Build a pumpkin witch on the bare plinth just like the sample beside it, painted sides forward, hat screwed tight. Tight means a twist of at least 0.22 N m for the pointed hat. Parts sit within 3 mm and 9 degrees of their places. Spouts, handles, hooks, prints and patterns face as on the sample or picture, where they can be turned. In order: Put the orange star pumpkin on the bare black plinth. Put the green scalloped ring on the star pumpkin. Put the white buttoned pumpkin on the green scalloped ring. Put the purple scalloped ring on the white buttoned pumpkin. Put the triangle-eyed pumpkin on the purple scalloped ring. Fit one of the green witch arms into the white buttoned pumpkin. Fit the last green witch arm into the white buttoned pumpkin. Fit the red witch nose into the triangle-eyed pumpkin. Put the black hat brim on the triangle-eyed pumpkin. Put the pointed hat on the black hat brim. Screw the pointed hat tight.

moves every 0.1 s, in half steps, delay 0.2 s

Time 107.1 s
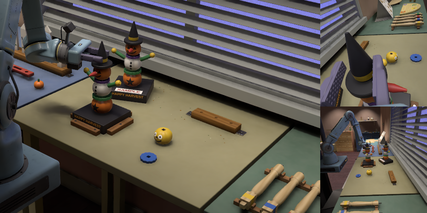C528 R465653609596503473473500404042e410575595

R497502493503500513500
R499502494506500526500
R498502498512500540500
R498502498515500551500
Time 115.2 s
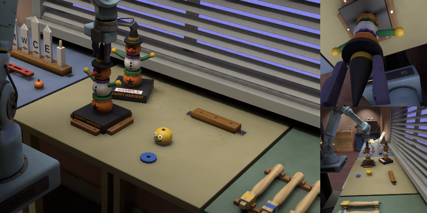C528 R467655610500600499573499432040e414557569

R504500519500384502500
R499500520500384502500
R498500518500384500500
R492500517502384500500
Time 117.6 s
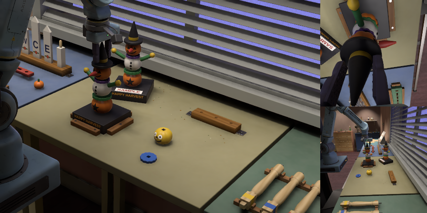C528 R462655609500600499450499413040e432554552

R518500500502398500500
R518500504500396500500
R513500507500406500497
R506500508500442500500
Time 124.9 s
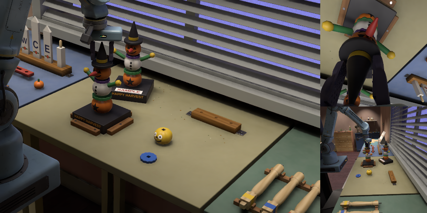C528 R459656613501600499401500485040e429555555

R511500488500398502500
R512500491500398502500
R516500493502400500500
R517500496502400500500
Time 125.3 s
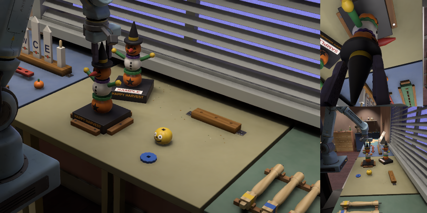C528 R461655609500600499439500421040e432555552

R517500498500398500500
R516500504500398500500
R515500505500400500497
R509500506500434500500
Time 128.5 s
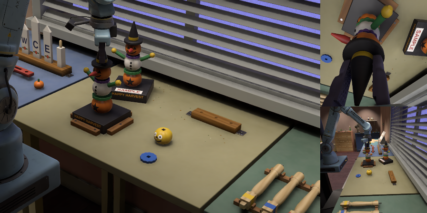C528 R464656617500600500497500600030e425557563

R512502492500616500500
R509502490500616500500
R507502487500618500500
R503502486500616502500
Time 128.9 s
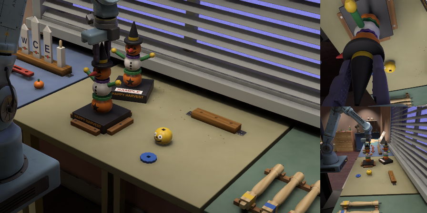C528 R467656615501600500575500567030e422557566

R499502485500618502500
R495502487500616500500e481500504
R492502488500612500500
R494502490500594502500
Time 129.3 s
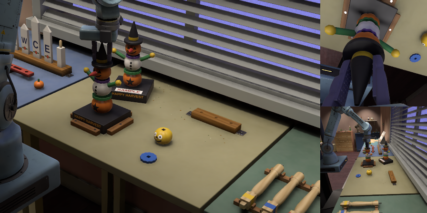C528 R468656612500600499599500485030e417558569

R495502495500550502500
R498502500500516500500
hold
hold
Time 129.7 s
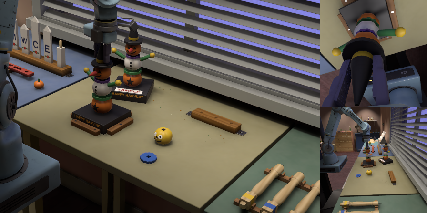C528 R467656610500600499570499429030e414558569

R500500500500500500500
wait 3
R500500500500500500510
hold
hold
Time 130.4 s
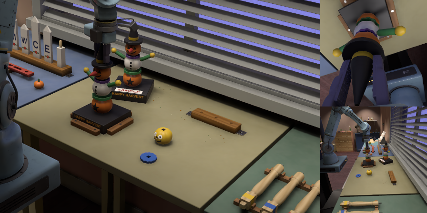C528 R467656610500600499569499427030e413558569

hold
hold
R502500498
R504500499500488500500
R507500504500450500500
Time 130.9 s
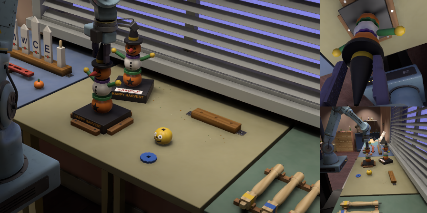C528 R467656610500600499569499427040e413558569

R509500512500410500500
R509500516500390500500
R504500517500384500500
R500500518500384500500
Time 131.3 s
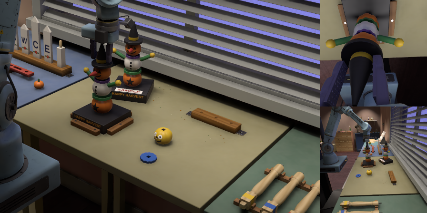C528 R468656612501600499594499466040e416558569

R496500520500382502500
R492500517500384502500
R489500514500384500500
R485500511500384500500
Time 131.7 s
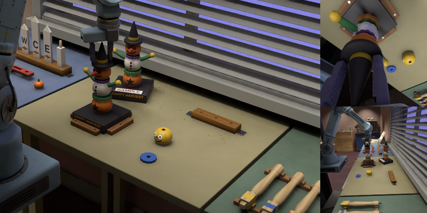C528 R468656616500600499586500550040e421558567

R483500511500384500500
R482500506500384500500
R480500499500384500500
R480500496500386500500
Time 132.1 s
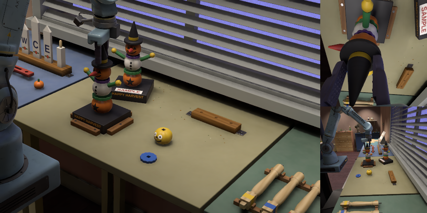C528 R465656618500600499518501598040e425557565

R483500494500386500500
R486500491500390500500
R487500487500390502500
R491500484500392500500
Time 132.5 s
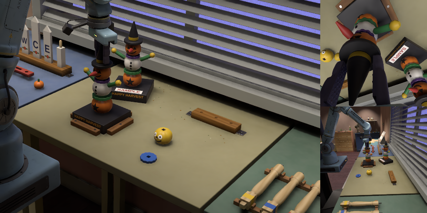C528 R461656617501600499437501578040e426556561

R494500482500392500500
R498500483500396500500
R502500484500398500500
R504500484500400500500
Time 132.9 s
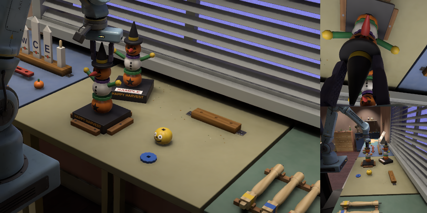C528 R459656614500600499400501508040e428555557

R505500485500398500500
R509500486500398500500
R513500489500400502500
R515500489500400502500
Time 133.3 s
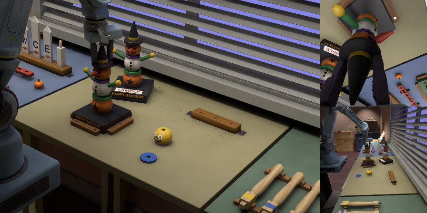C528 R461656610501600499429500430040e431555552

R516500493500398500500
R517500498502400500500
R518500500500398500500
R518500502500396500500
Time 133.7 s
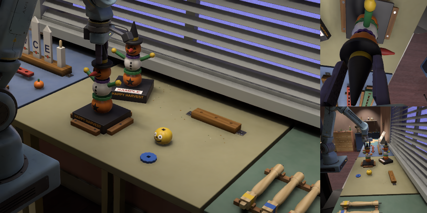C528 R463656608501600500487500401040e434555551

R513500507500408500497
R506500508500446500500
R499500506500482500460
hold
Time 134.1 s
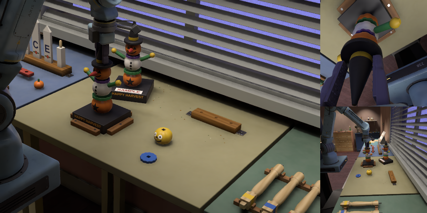C528 R467656609501600500553499415038e440556549

R500500502
hold
hold
hold
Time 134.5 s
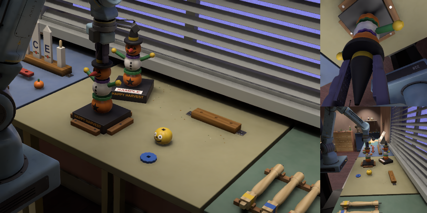C528 R466656610501600500555499417030e440557549

R494500499500544500500
R488500497500588500500
R486500499500606500500
R485502501500606500500
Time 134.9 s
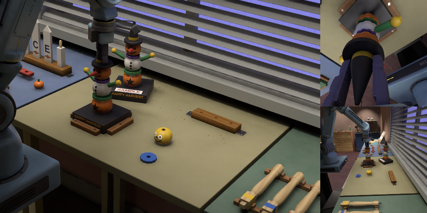C528 R466656609501600500536499407030e439556549

R485502503500606500500
R486502507500604500500
R488500509500602500500
R489500512500600500500
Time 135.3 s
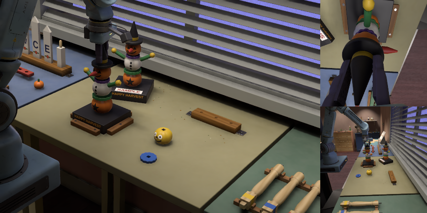C528 R463656609501600499459500409030e434555551

R491502512500602500500
R493502515500604500500
R496502516500606500500
R498502516500604500500
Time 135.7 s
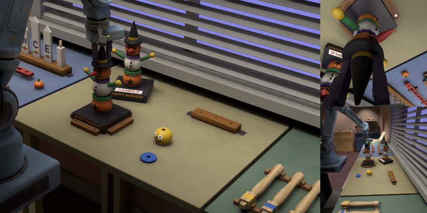C528 R461656611500600499407500463030e430555554

R502502517500606500500
R505502515500608500500
R507502514500608500500
R509502512500610500500
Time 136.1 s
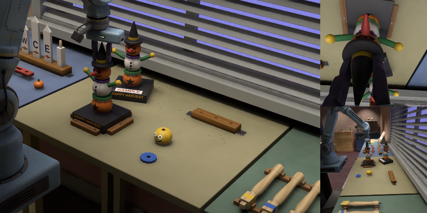C528 R461656614500600499408500540030e428555558

R512502511500610500500
R513502507500612500500
R515502505500614500500
R516502502500618500500
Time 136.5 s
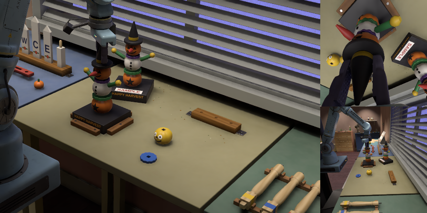C528 R463656617500600500466500594030e426556562

R515502497500616500500
R513502495500616500500
R512502492500618500500
R508502492500604500500
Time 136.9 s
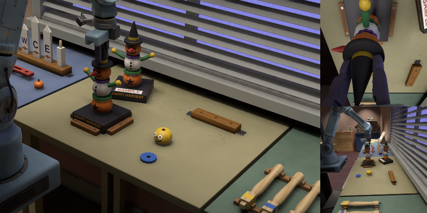C528 R466656616500600500550500587030e423557565

R506502493500574502500
R503502495500550502500
R497500503500478500500
R497500505
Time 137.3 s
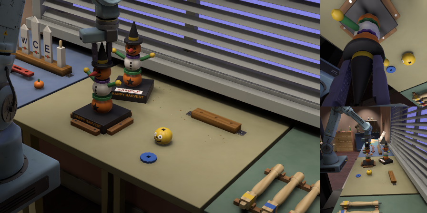C528 R468656614500600500592500539030e420557567

hold
hold
hold
R500500500500512500500
R502500498500524500500
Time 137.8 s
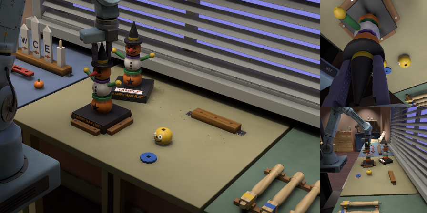C528 R467656615500600500586500550030e421557567

R502500498500520500500
hold
R500500500
hold
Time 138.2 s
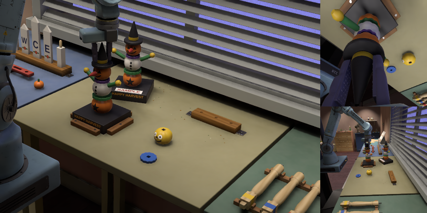C528 R468656615500600500591500541030e420558567

R500500500500506500500
R500500498500514500500
R500500498500524500500
R500500498500528500500
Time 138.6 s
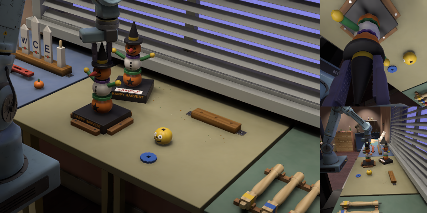C528 R468656614500600500592500539030e420558567

R500500498500530500500
R500500498500530500500
R500500498500528500500
R500500498500518500500
